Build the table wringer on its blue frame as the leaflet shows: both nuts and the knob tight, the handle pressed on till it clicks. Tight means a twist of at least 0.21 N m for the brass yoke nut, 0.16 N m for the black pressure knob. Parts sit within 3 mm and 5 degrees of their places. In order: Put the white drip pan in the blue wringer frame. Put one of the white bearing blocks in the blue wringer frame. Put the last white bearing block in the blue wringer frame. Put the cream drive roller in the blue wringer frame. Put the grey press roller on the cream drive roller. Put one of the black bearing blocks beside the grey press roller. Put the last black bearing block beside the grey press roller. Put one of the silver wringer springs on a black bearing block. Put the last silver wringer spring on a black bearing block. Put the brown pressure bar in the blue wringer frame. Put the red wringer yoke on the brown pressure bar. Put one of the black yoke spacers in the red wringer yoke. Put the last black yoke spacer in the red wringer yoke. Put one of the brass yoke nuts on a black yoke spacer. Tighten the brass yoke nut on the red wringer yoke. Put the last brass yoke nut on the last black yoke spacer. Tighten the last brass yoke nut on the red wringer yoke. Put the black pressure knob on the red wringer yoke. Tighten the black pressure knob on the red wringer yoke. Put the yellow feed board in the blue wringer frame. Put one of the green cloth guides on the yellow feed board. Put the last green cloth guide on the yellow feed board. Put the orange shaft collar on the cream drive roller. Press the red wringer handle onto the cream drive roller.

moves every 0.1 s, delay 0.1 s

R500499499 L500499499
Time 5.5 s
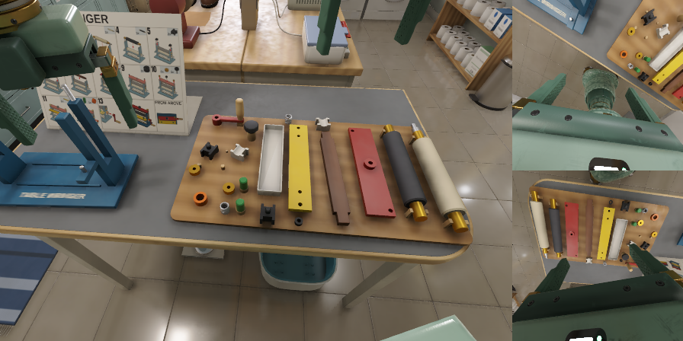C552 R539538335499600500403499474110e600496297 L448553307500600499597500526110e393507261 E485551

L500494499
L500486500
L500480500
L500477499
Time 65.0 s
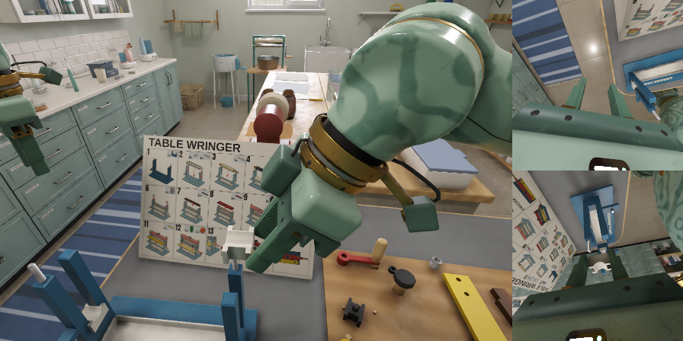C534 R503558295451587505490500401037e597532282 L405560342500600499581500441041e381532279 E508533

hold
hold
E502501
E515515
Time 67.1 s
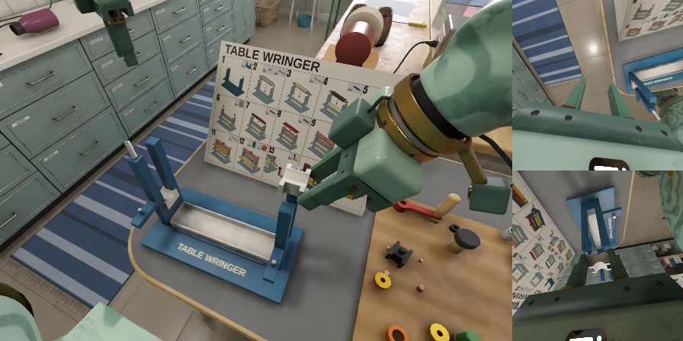C549 R519563295455587518462500407037e609533258 L441554367499600499562500421041e401525313 E525549

hold
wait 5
R500500500
R500501501
R500502502
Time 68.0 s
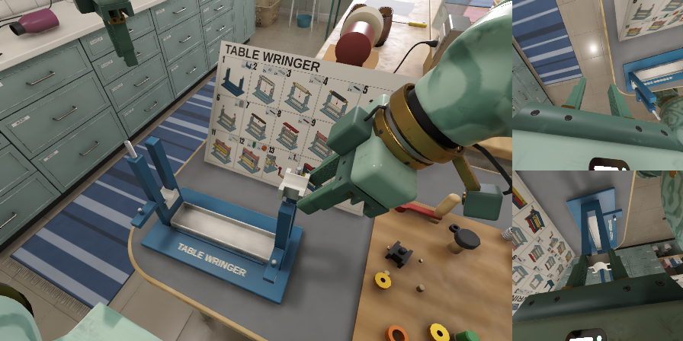C549 R519564295455587518462500407037e609533258 L441554367499600499562500421041e401525313 E525549

R500502502
R500503501500500499500
R500504500
R500504499
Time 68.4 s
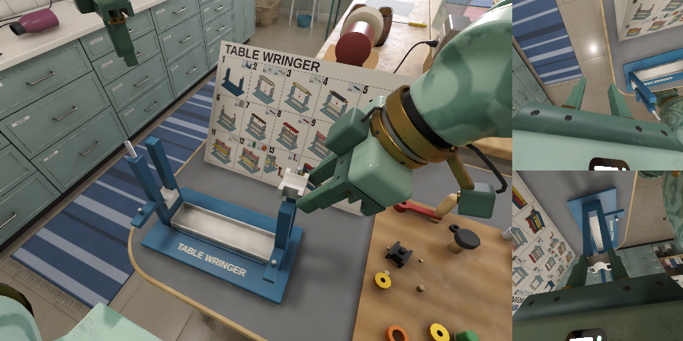C549 R519566296456588518463500407037e609534258 L441554367499600499562500421041e401525313 E525549

R500504499
R500504499
R500504499
R500504499
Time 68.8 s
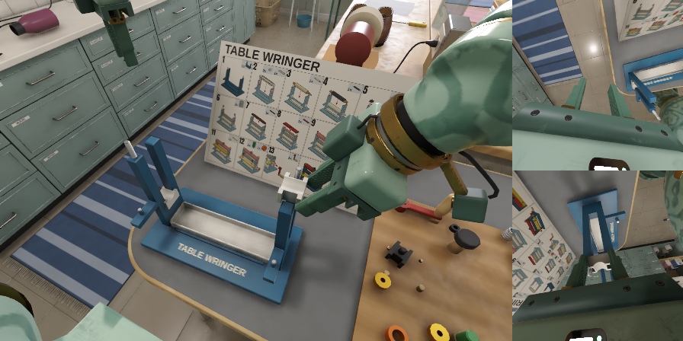C549 R519568296456588518462500407037e609535258 L441554367499600499562500421041e401525313 E525549

R500504500
R500504500
R500505499
R500505499
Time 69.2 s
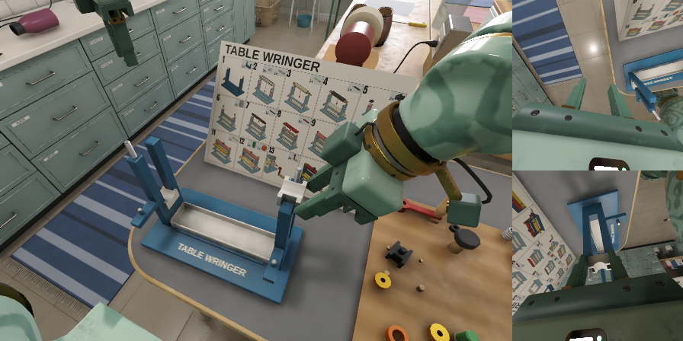C549 R519570296456588518462500407037e609536258 L441554367499600499562500421041e401525313 E525549

R500504499
R500503499
hold
hold
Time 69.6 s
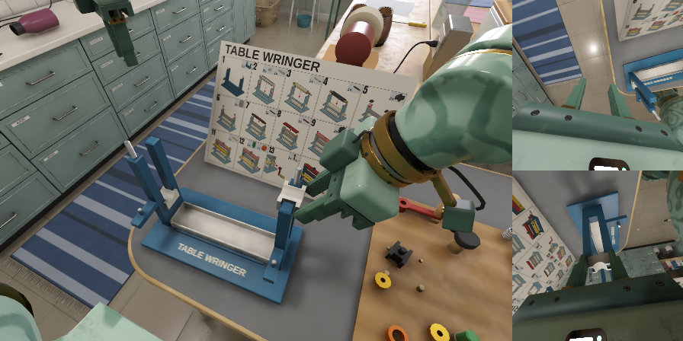C549 R519572296456588518462500407037e609537258 L441554367499600499562500421041e401525313 E525549

R500499500
hold
R500500499
R500502499
R500508499
R499514499
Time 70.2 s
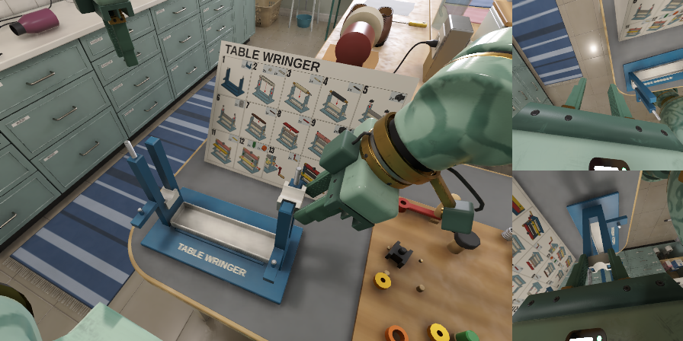C549 R519573296456588518462500407037e610538258 L441554367499600499562500421041e401526313 E525549

R500522499
R500530499
R500535499
R500537499
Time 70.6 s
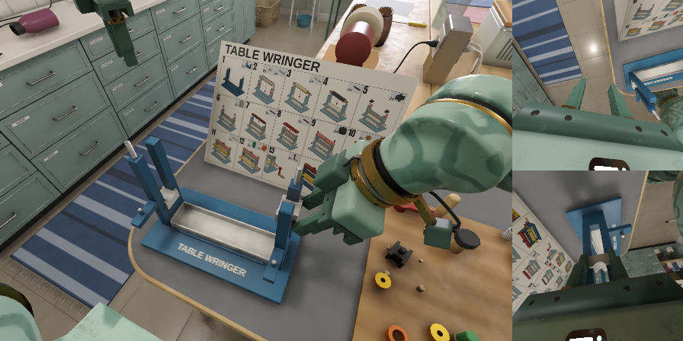C549 R519584296456588518462500407037e610546257 L441554367499600499562500421041e401525313 E525549

R500533499
R500527499
R500520499
R500515498
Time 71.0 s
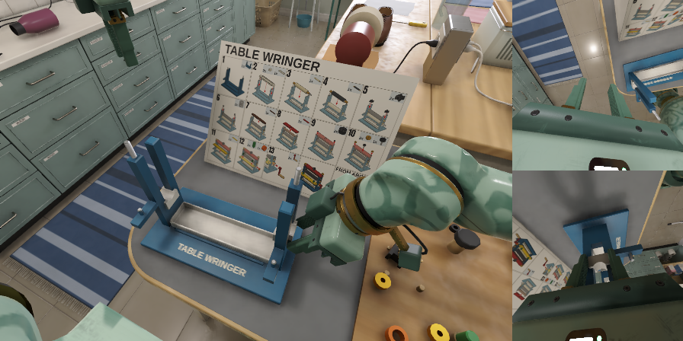C549 R519598296456588519462500407037e610554256 L441554367499600499562500421041e401525313 E525549

R500511499
R500509499
R500507499
R500505499
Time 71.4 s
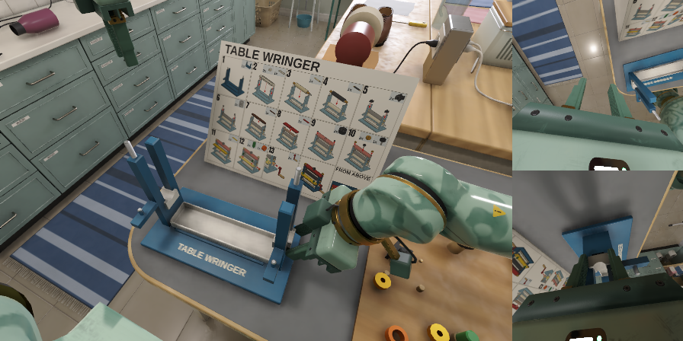C549 R520603296456588519462500407037e609557255 L441554367499600499562500421041e401525313 E525549

hold
R499500499
R499500499
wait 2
R500500499500499500511 L500499499500500500525
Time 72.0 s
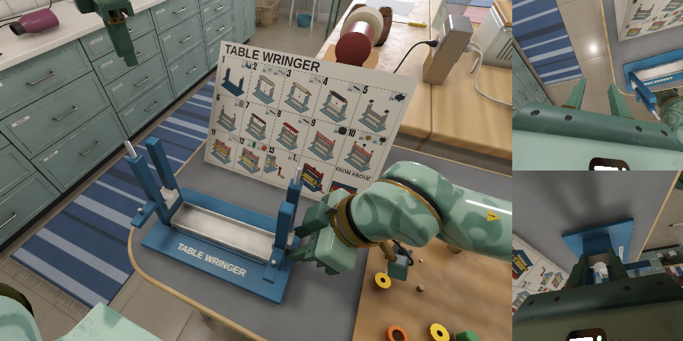C549 R519604296456588519462500407037e609557255 L441554367499600499562500421041e401525313 E525549

hold
hold
hold
R503492498 L507502497500504500500
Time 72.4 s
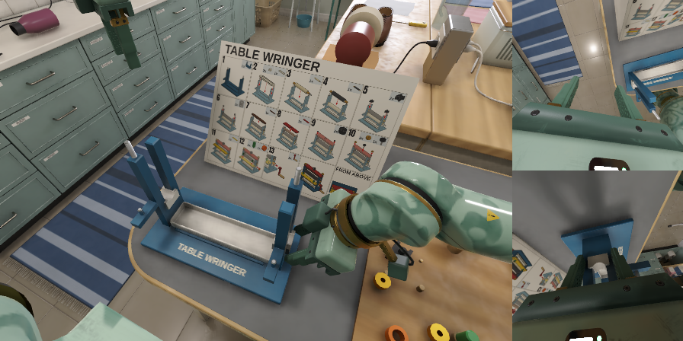C549 R520604296455588518463500407048e609557255 L441554367499600499562500421066e401525313 E525549

R510480496 L520505492500510500500e503498503
R521472498499500499500 L534508487500516500500
R532470503499500497500 L544510483500521500500
R540474510498500496500 L549512481500524499500
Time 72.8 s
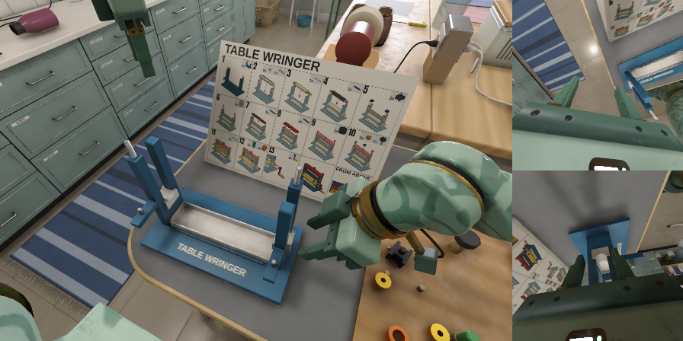C549 R528593296457589518463501407048e615550251 L455557362499600499542500409066e405526316 E525549

R545480517498500495500 L549512480500524499500
R548485520498500495500 L549512481500524500500
R549486521497500495500 L550512481500525500500
R549486517497500494500 L550512481500525499500
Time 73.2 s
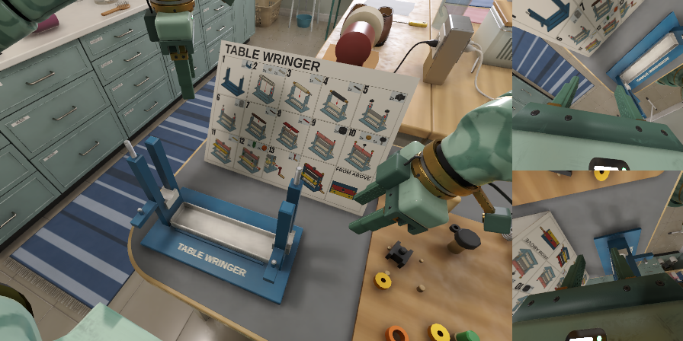C549 R549585304463592514463500407048e621541245 L477563353498600500505500400066e416527322 E525549

R550485512498500494500 L549513481500524499500
R551485505498500494500 L550512480500524499500
R552484498498500494500 L550512480500524499500
R552483492498500494500 L550512481500524499500
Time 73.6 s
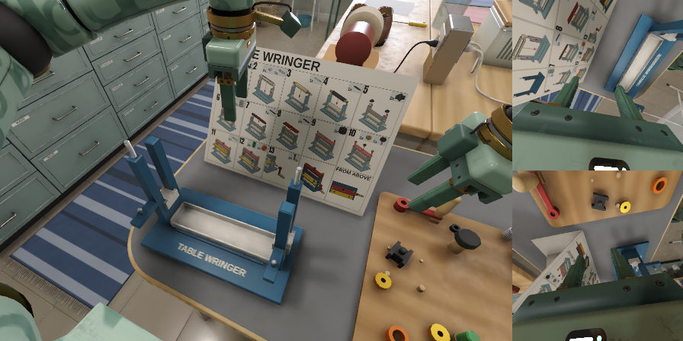C549 R572578307471595511463500407048e625534239 L499569345499600500468500405066e431530327 E525549

R551484488498500494500 L550512481500524499500
R550484486498500494500 L549512481500524499500
R550484483498501494500 L549512481500525500500
R549484481497501494500e506482477 L550512481500525500500
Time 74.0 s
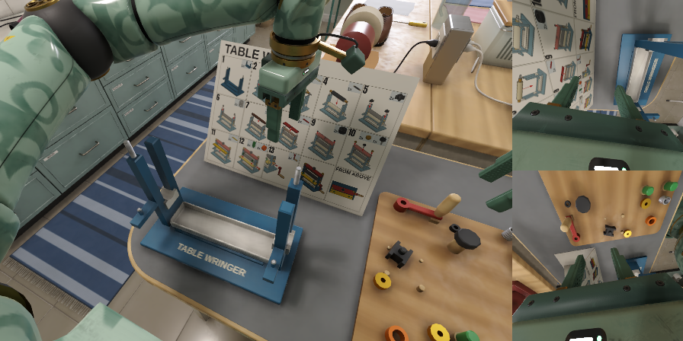C549 R594571301479597509463500407048e629528228 L521574336499600500435500424066e451531328 E525549

R549484480497500494500e505484477 L550512481500524499500
R548484479497500494500 L549513482500524499500
R547484477497500494500 L549513482500524499500
R547484476497500494500 L550512481500524499500
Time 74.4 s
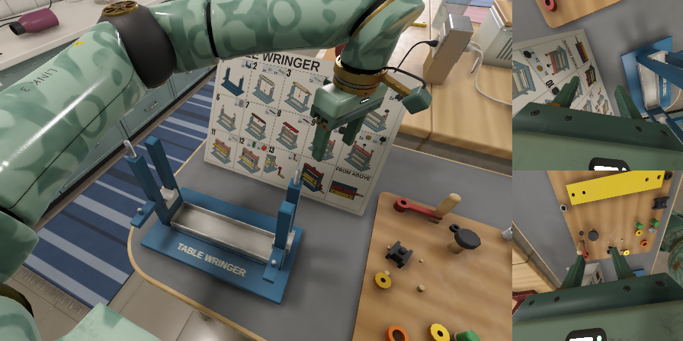C549 R616564292486599505463500407048e631522218 L544580328499600500411499453066e472532324 E525549

R547484475498500494500 L550512481500524499500
R546484474498500493500 L546511482501523499500
R546485474497500493500 L541510485501520499500
R544485475497500494500 L528507490500514499500
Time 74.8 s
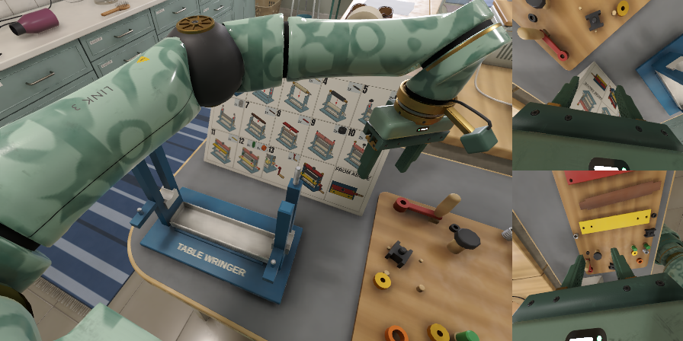C549 R636557281494600503463500407048e632518209 L564585320500600500401500486066e492533314 E525549

R541485476497500494500 L512503496
R530489482 L502500501501501499500
R513495492
R503499498499500498500
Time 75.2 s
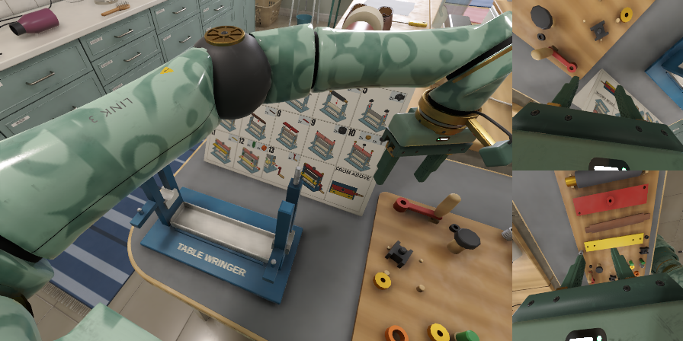C549 R649553273499600501463500407048e632516205 L567586319500600500400500492066e495534312 E525549

hold
hold
hold
hold
B501494495
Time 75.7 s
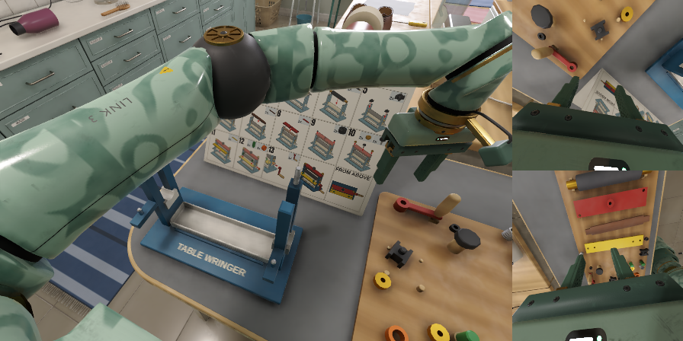C549 R649553273500600500463500407048e631516205 L567586319500600500400500492066e495534312 E525549

B502483485
B502472476
B503463468
L501499498 B504456462
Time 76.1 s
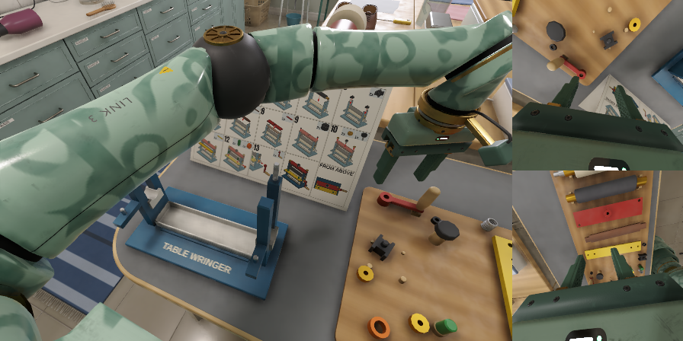C549 R649553273500600500463500407048e634516202 L567586319501600500400501492066e499534311 E525549

B503453459
B503452458
B504454460
B503459465
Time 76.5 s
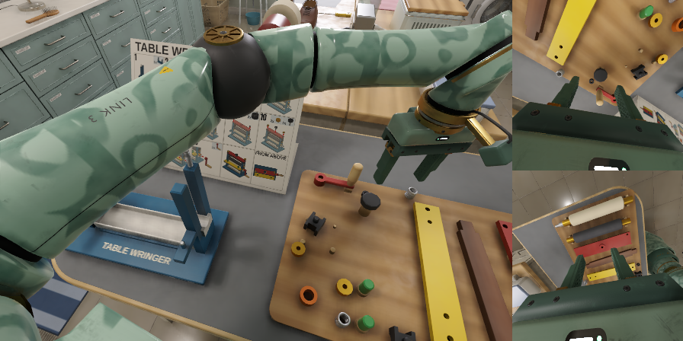C549 R649553273500600500463500407048e634516203 L567586319500600500400500492066e499534312 E525549

B502467472
B502478481
B502489490
B503492493
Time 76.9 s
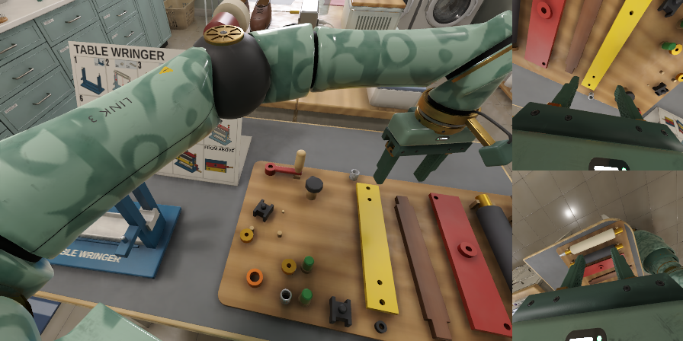C549 R649553273500600500463500407048e631516206 L567586319500600500400500492066e495534313 E525549

B506484485
B510471473
B514460464
B516453457
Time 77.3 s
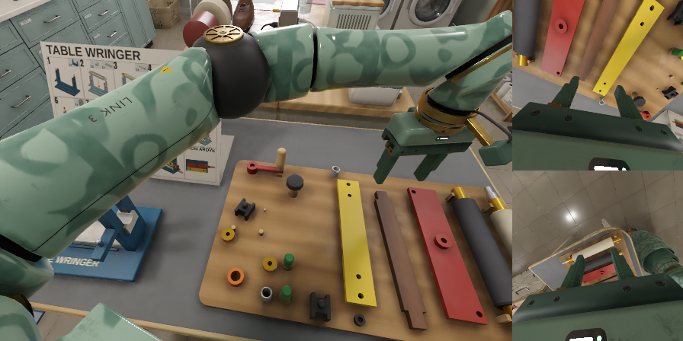C549 R649552273501600500463500407048e635516203 L568586319501600500400501492066e500534312 E525549

B517450454
B517450454
B516454458
B513463466
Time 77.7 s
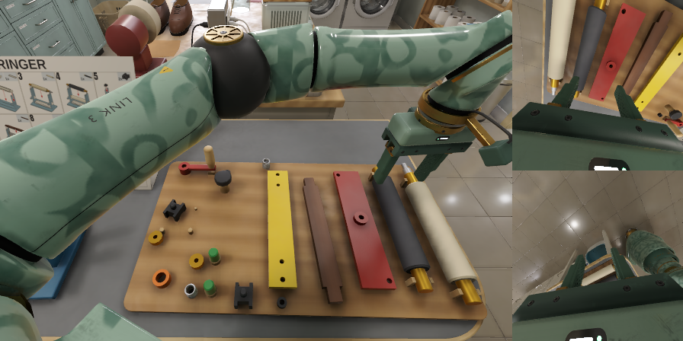C549 R649553273500600500463500407048e634516203 L567586319500600500400500492066e499534312 E525549

B509475477
B504488489
hold
hold
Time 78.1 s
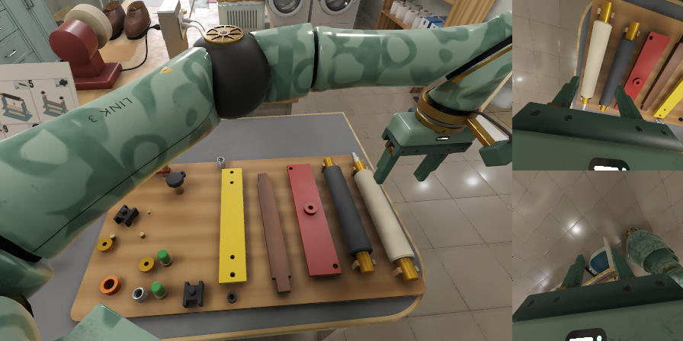C549 R649553273500600500463500407048e631516206 L567586319500600500400500492066e494533312 E525549

hold
hold
hold
hold
